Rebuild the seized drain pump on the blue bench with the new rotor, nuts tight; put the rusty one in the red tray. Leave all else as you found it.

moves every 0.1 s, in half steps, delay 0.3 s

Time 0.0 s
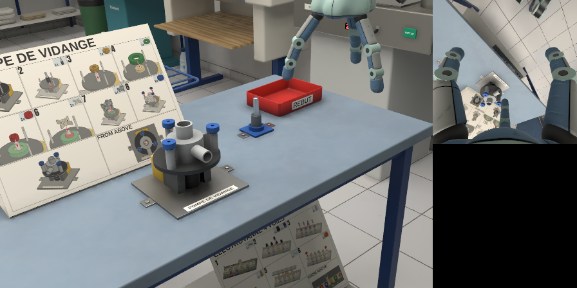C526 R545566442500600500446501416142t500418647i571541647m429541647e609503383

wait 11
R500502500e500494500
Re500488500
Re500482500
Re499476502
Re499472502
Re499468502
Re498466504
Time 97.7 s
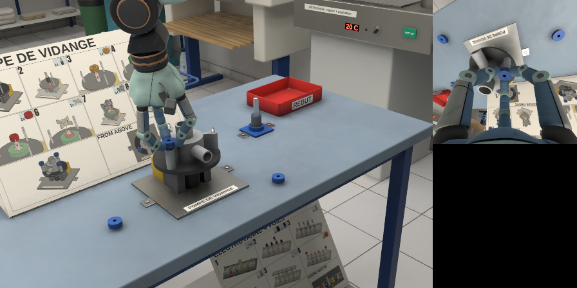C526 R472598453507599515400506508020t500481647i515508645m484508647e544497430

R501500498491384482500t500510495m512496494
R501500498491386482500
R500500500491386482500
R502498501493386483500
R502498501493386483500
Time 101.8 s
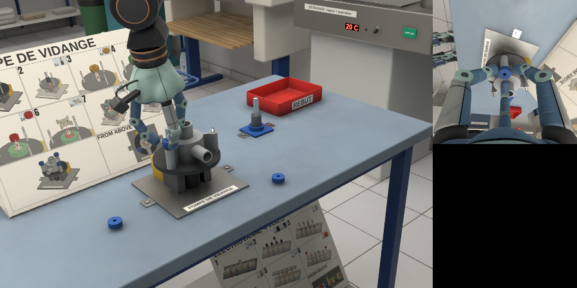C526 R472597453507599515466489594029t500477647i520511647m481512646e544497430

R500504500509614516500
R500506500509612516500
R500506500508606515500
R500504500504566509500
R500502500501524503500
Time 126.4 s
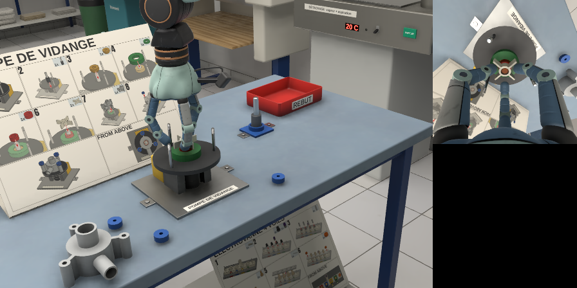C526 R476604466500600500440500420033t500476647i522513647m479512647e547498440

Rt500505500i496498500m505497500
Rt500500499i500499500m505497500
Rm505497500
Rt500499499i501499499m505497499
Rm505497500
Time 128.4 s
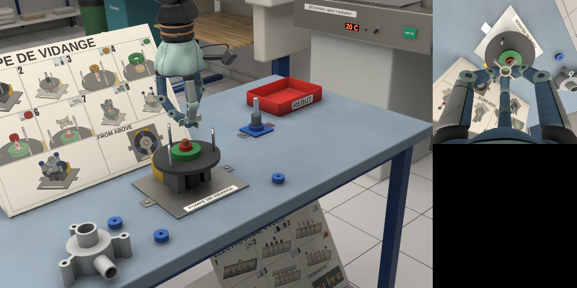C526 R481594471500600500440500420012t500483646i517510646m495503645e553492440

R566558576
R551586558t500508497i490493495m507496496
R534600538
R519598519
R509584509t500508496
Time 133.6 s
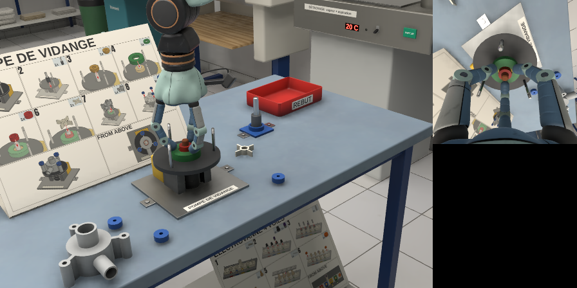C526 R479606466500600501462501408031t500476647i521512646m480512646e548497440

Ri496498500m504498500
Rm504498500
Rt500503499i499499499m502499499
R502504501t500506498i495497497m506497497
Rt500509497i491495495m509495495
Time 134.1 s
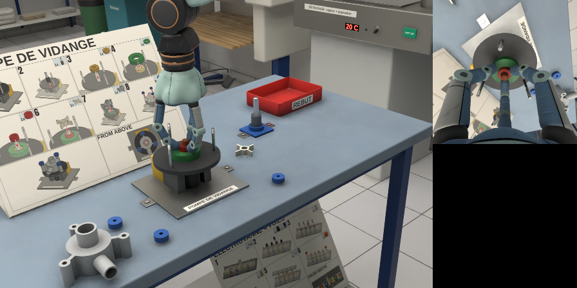C526 R479606465500600501462500408025t500475647i516509646m484509647e548497440

Rt500508497i490495495m510494495
R500498500
R500484500t500505498
R500470500
R502460501
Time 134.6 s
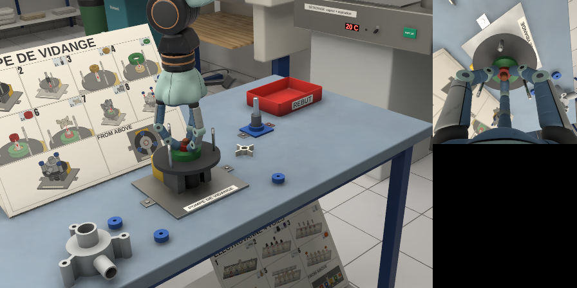C526 R479606465500600501462500408019t500480645i515508645m486508646e548497440

R504456502
R522456509
R544460519
R574470532
R594482540
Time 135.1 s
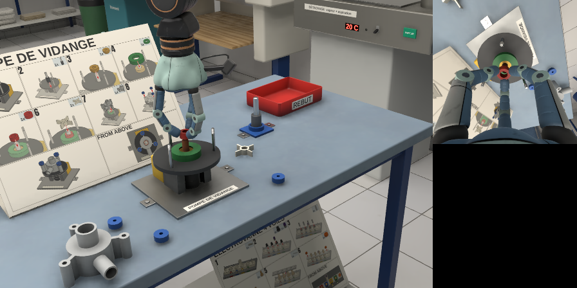C526 R479598466500600501462501408019t500480645i515508645m486508646e551494439

R607494545
R607508545
R599536543
R586562539
R564584529
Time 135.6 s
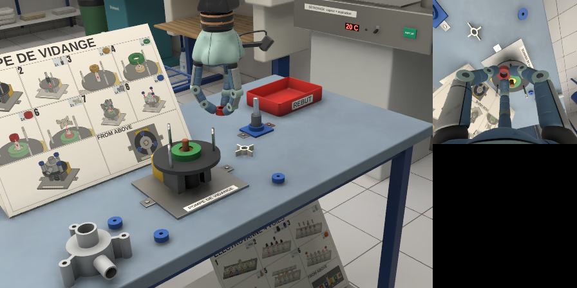C526 R500592474499600501462500408019t500480645i515508645m486508646e566483439

R543598521
R524594510
R512578504
R504558502
R502542501
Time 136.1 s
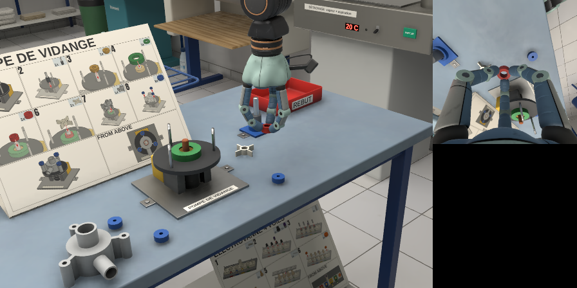C526 R520609483500600500462500408019t500480645i515508645m486508646e569484446

R500530500
R500522500
R501514498
hold
R500500500
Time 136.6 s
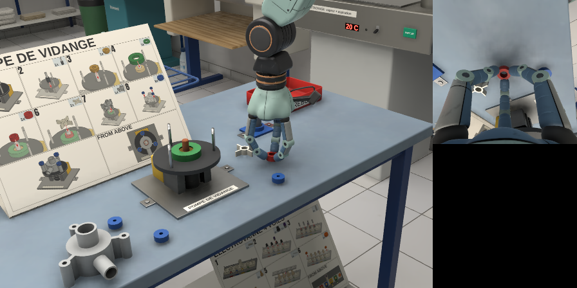C526 R522624484500600500462500408019t500480645i515508645m486508646e563491452

hold
Rt500504498i493497497m507497497
Rt500501499i498499499m502499499
Rt500499500i501501500m499500500
Rt500497500i503502500m497501500
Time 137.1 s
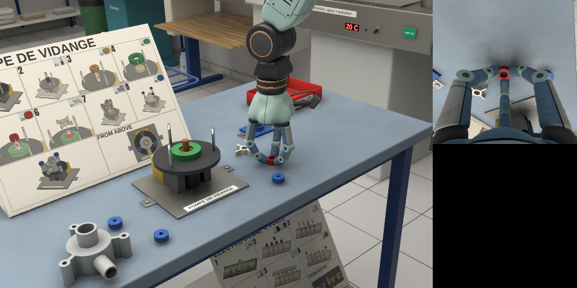C526 R522626484500600500462500408019t500480645i515508645m486508646e562492453

Rt500497500m497502500
Ri502501500
Ri503502500m496503500
Rt500499501i503502501m496502501
Rm496502501
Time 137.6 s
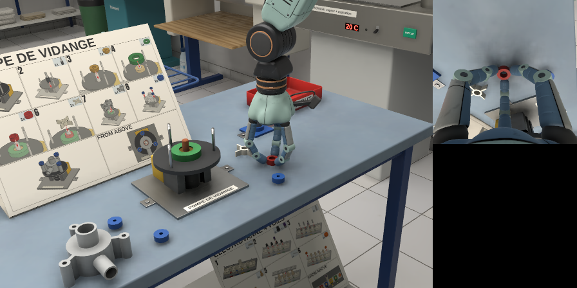C526 R522626484500600500462500408024t500477645i518509645m484509646e562492453

Ri502502501
hold
hold
R500482500t500488500i510506500m490506500
R500462500t500483500i515509500m485509500
R501446498t500485500
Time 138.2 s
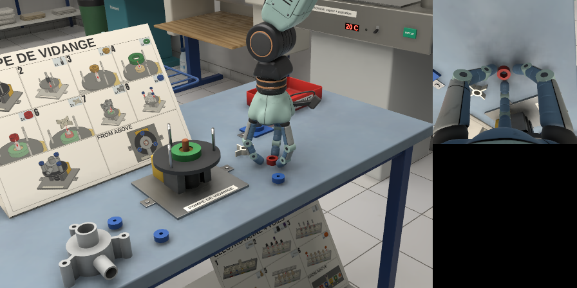C526 R522626484500600500462500408033t500475646i521512646m479512647e562492453

R496436498
R488420493
R473406488
R445410476
R418426463
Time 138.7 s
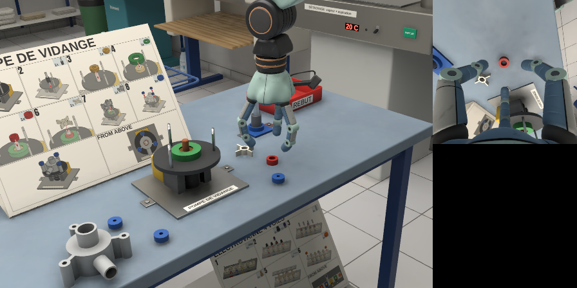C526 R521613484500600501462501408066t500459647i536521647m464520647e567486448

R398456458498498499500
R388482455
R387498452
R395506454
R419518464
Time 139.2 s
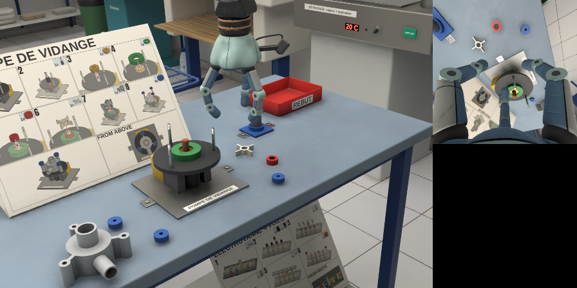C526 R502594475500600501462501407067t500458647i536521647m464521647e567483440

R442526476
R468532488
R488536496
R500538500
R502536501
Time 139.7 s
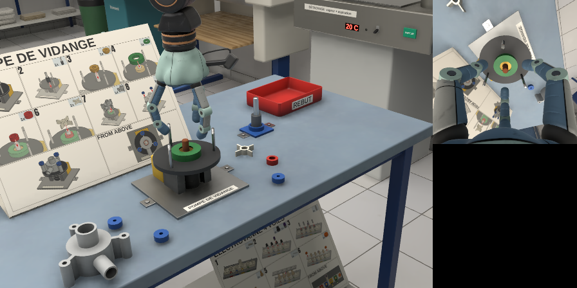C526 R479598466501600500462501407067t500458647i536521647m464521647e552493439

R500534500
R500528500
R500516500
hold
hold
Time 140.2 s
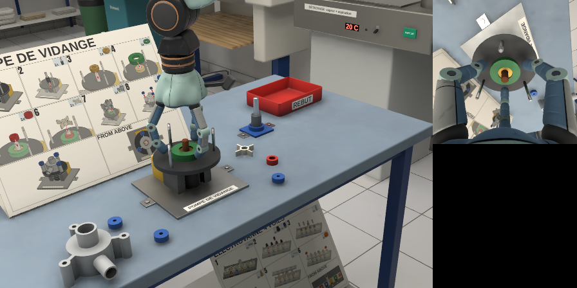C526 R479608465500600500463500407067t500458647i536521647m464521647e548497440

Rt500505500i496498500m505497500
hold
Rt500505500i496497500
Rt500505500i496497500m505497500
Rt500505500i496497500m505497500
Rt500505500i496498500m505497500
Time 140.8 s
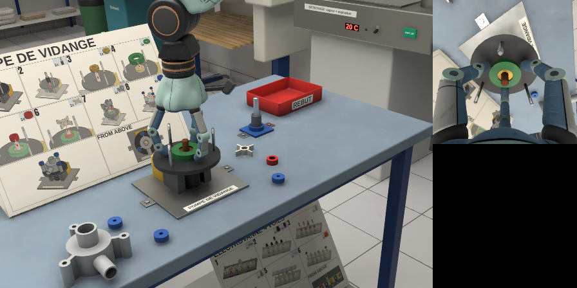C526 R479609465500600500462500407060t500462647i534520647m467519647e547498440

Rt500501500i499500500m501499500
Rt500504499i495497499m506497498
Rt500507498i490495497m510494497
Rt500509497i488493496m512493495
R500498500
R500484500m511494496
R500468500
R500456500
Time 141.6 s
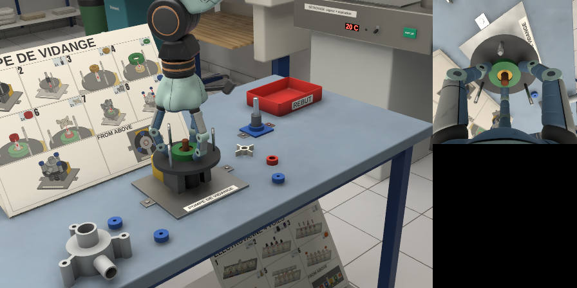C526 R479609465500600500462500407051t500467647i530517646m471516647e547498440

R502454501
R500456500
R504456500
R524462506
R552470514
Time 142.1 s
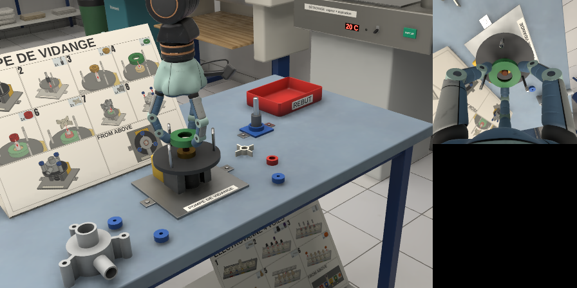C526 R479601466500600500462500407050t500467646i530517646m472516646e550495439

R581480522
R601486526
R614494528
R620498529
R621504532
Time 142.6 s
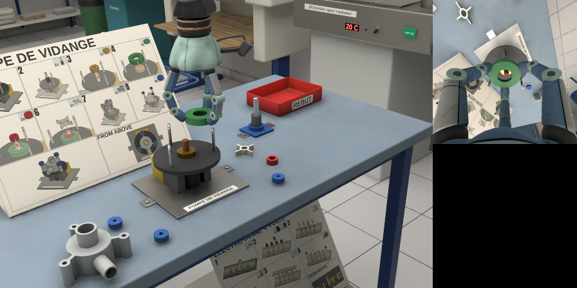C526 R489592468500600500462500407050t500467646i530517646m472516646e560486438

R619514531
R613536530
R603558527
R584582521
R560596516
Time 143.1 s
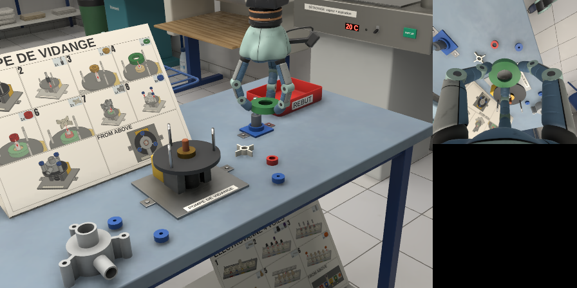C526 R521592476499600500462500407050t500467646i530517646m472516646e579476437

R536596510
R518584505
R508564502
R504546502
R500532500m510493497
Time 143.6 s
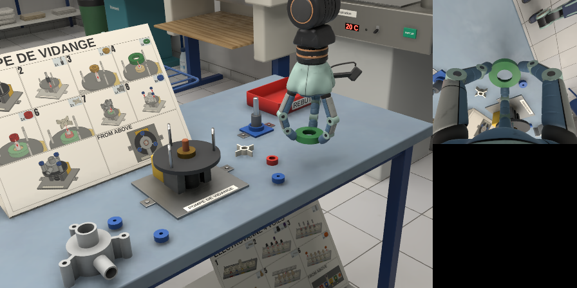C526 R541614481500600500463499407050t500467646i530517646m472516646e577480446

R500524500
R500514500
hold
hold
Rt500506499i492496498m508495498
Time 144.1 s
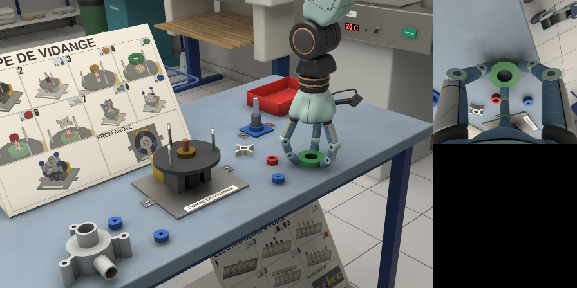C526 R543626482500600500463500407050t500467646i530517646m472516646e571486452

Rt500502499i497499499m503498499
Rt500499500i501500500m499501500
Rt500497500i503501500m497502500
Rt500495500i504502500m496502500
Rt500493500i506504500m493504500
Ri506504500m493504500
Ri506504500m494504500
Rm495503500
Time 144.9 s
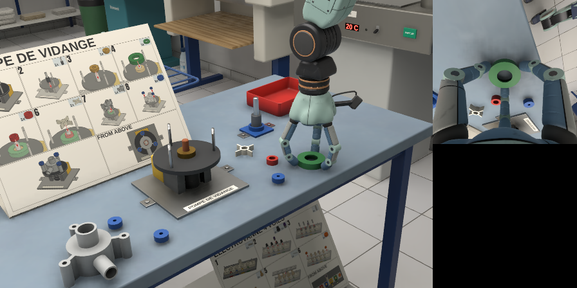C526 R543627482500600500463500407057t500463646i533518646m469518646e571487453

hold
Ri501501501m498501501
Rm500500501
Ri500500501
R500498500t500505500i496498500m504498500
R500484500t500510500i490494500m510494500
R500466500t500506501i489494500m511494500
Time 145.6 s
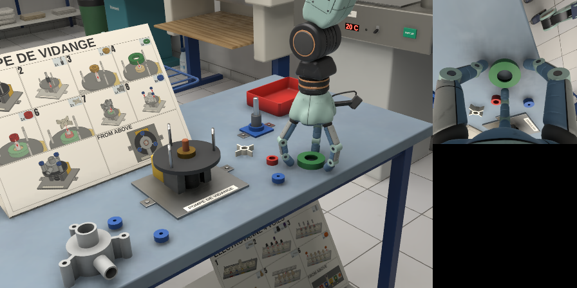C526 R542626482500600500463500407070t500459646i538522647m462522647e571487453

R499452497t500504500i495497500m505497500
R496442498t500503500i496498500m504498500
R488428496t500505499i496498499m504497499
R474416493t500501500i499500500m501499500
R448416486t500501500i499499500m501500500
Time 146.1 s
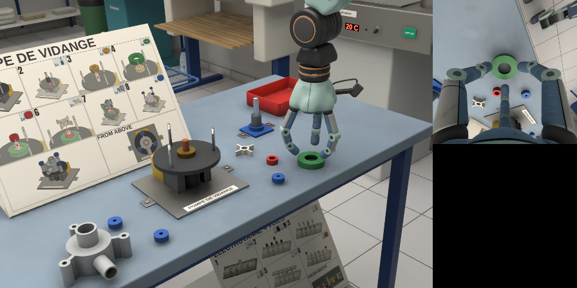C526 R542618481500600500463500407051t500467647i529517647m471517647e574483449

R423424480t500499500
R400442475
R392466473
R386484472
R384494471
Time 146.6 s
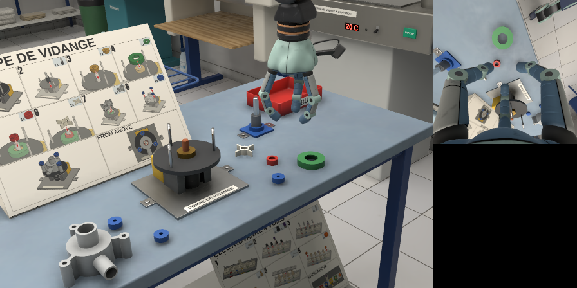C526 R529597478500600501462501407046t500469646i527515647m473516647e580476439

R383500470
R386504472
R396510475
R408514477499500502500
R432520482
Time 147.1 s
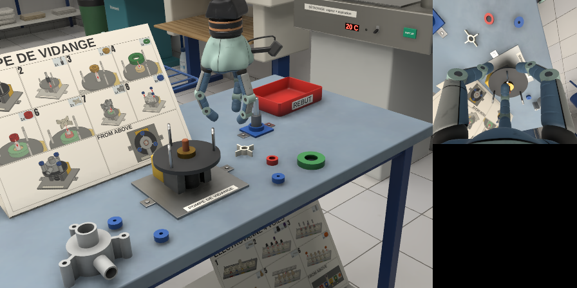C526 R498594470501600500462501407046t500469646i527515647m473516647e565483439

R458526489
R480532496
R494534499
R502534501
R502534501
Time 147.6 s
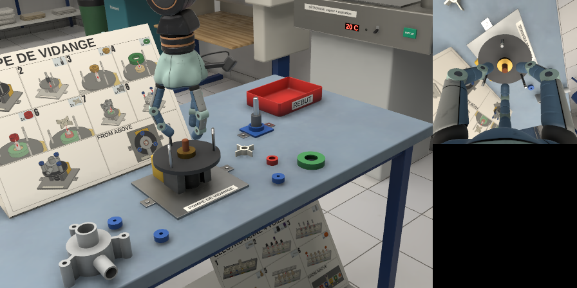C526 R479599466501600500462500407046t500469646i527515647m473516647e551494439

R500532500
R500528500
R500514500
hold
hold
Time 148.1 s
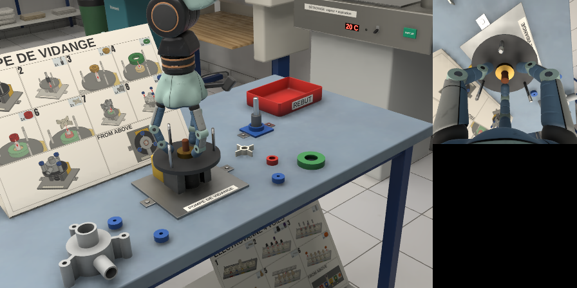C526 R479608465500600500462500407046t500469646i527515647m473516647e548498440

Rt500504500i496498500m504497500
hold
Rt500504500i496498500m504497500
Rt500504500i496498500m504497500
Rt500504500i496498500m504497500
Rt500504500i496498500m504497500
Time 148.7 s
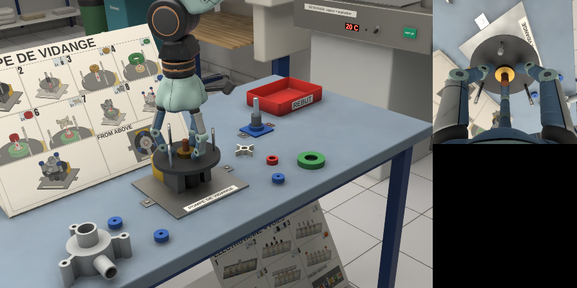C526 R479609465500600500462500407040t500472646i525514647m476514647e547498440

Rt500504500i496497500m502499500
Rt500501500i497499499m503499499
Rt500504498i493496497m507496497
Rt500507497i490494495m511494495
R500492500t500508496i489493494m512493494
R500476500i489494495
R500464500m511494495
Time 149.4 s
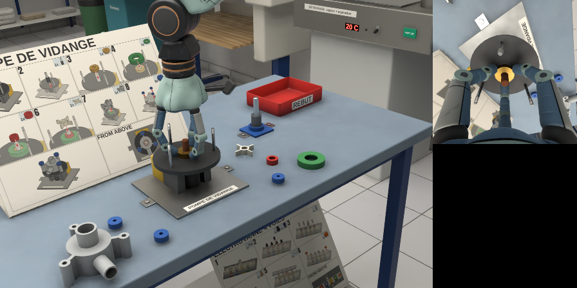C526 R479609465500600500462500407030t500477646i520512647m480511647e547498440

R502458501
R502456501
R502454501
R515458510
R536462526
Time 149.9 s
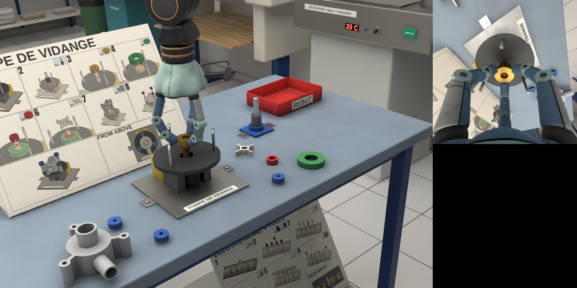C526 R479601466500600500462500407029t500477646i520511646m480511646e549495439

R561470543
R581478556
R594486566
R599492570
R597502569
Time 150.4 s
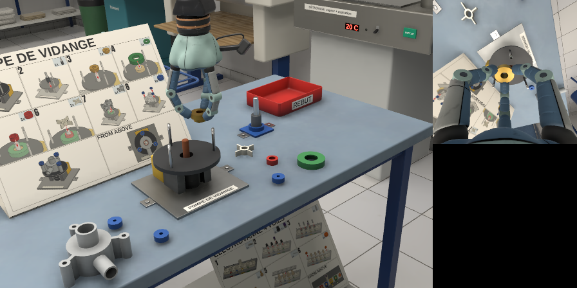C526 R489592472500600500462500407029t500477646i520511646m480511646e557489440

R597510569
R593526567
R587548562
R574572553
R555590541
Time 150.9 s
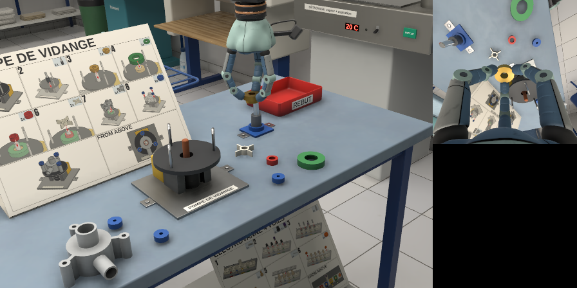C526 R515592491500600500462500407029t500477646i520511646m480511646e571482444

R536592526
R519586515
R508570506
R502550501
R500534500
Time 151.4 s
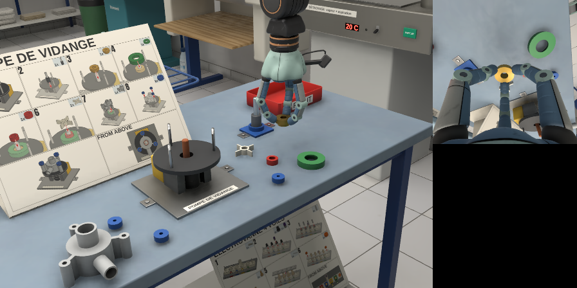C526 R531613502500600499462499407029t500477646i520511646m480511646e572487455

R500526500
R500518500
hold
hold
Rt500506498i492496497m508495497
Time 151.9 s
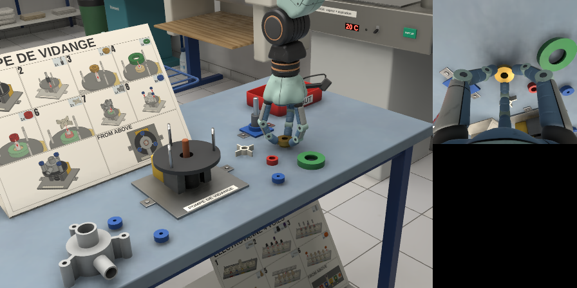C526 R532625503500600500462500407029t500477646i520511646m480511646e568494461

R500500500t500502499i497499499m503498499
Rt500499500i501501500m499501500
Rt500497500i503502500m497502500
Rt500496500i504502500m496502500
hold
Ri503502500m497502500
Rt500498500m498502500
hold
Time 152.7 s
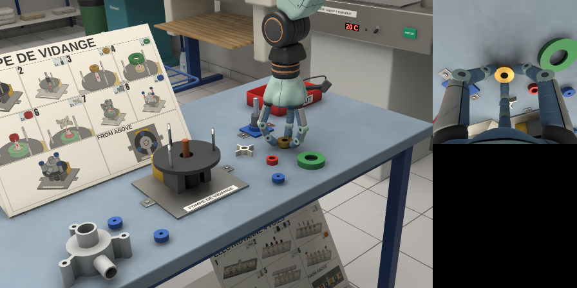C526 R532625503500600500462500407036t500474646i522513646m478512646e567494461

Rt500499501m499501500
Rt500499501
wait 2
R500482500t500505500i496498500m504498500
R500464500
R501450498t500506500i496498500m504498500
R497442496t500505500i496498500m504497500
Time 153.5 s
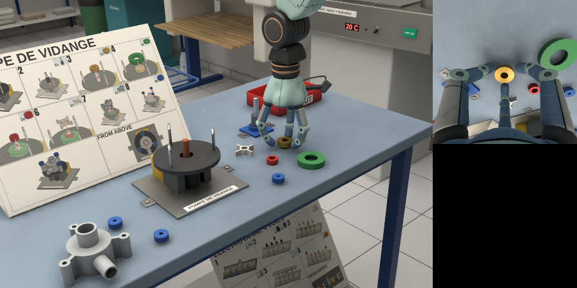C526 R532625502500600500462500407043t500470647i525515646m474515647e567494461

R487428491t500502500i498499500m502499500
R474416482t500504498i495497498m505497498
R449418464t500501500i498499500m502499500
R428430448t500503499i497498499m504498499
R413452438t500505498i494497497m506496497
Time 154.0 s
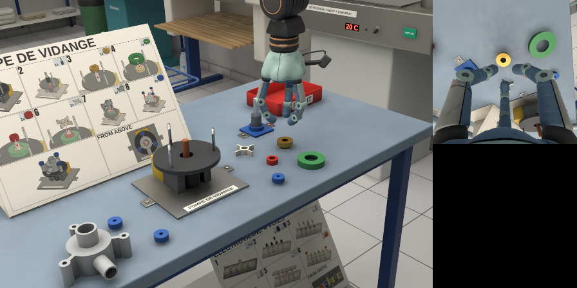C526 R530608501500600500462500407030t500478647i520512646m480512647e572487455

R406472434t500499500i501501500m499500500
R400486429t500498501i502501501m498501501
R401498430
R401504430
R406506434i500500501
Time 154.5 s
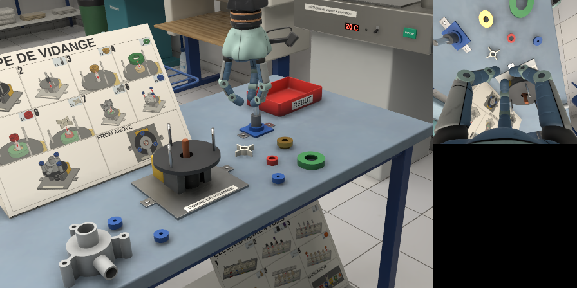C526 R508594486501600501462501407021t500481645i516510645m484509645e569483445

R416510440i500500501
R430516452
R457524470
R478532486
R493534496
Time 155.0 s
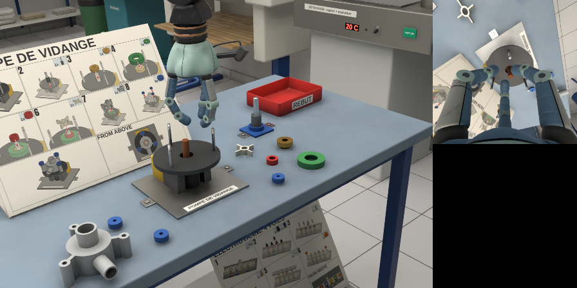C526 R483596469501600500462501407026t500479646i518511647m482510646e555491440

R498534499
R500532500
R500528500
R500516500
hold
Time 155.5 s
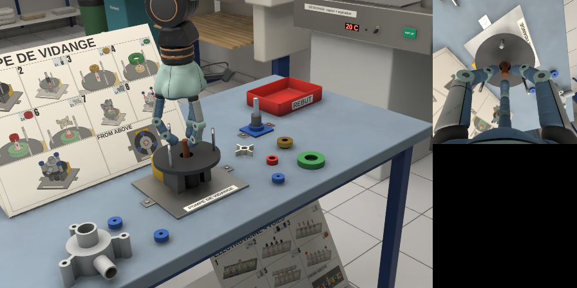C526 R479604466500600500462500407026t500479646i518511647m482510646e549496439

hold
Rt500505501i495497500m503498501
Rt500505501
Rt500505500i495497500m504498500
Rt500506500i495497500m505497500
Rt500506500i495497500m505497500
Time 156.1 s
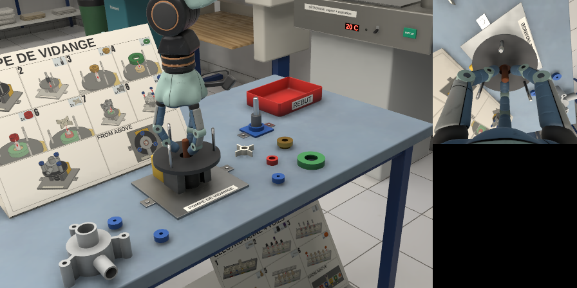C526 R479607466500600500462500407022t500481647i516509647m483510647e548497440

Rt500506500i495497500m505497500
Rt500502499i499499499
Rt500505497i494497496m505497497
Rt500508495i490494494m509495494
Rt500508496
R500496500t500507497i491495495
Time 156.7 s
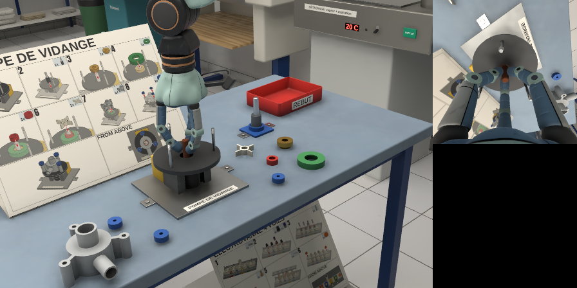C526 R479607466500600500462500407010t500488648i511507648m488507648e548497440

R500480500
R500462500
R501450498
R502442501
R503438506t500508496i490494494m510495494
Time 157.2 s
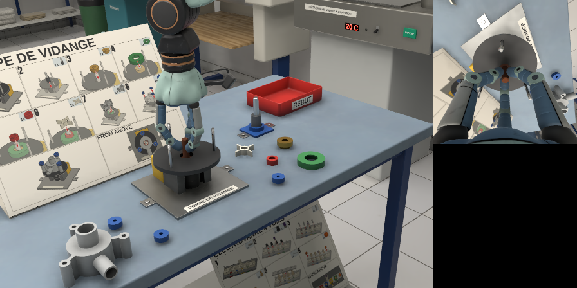C526 R479605466500600500462500407008t500489647i510506647m489506647e548497440

R509440516t500509496i489493494m511494494
R527450544t500509495i488493493
R544462571
R556474591
R560482600m512494494
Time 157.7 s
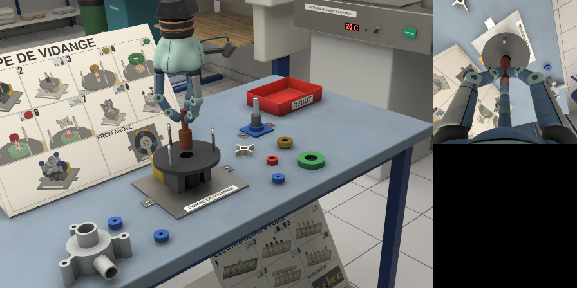C526 R480590467500600500462500407008t500489647i510506647m489506646e554491438

R562490601
R563492603
R563494603
R561498602
R561500602
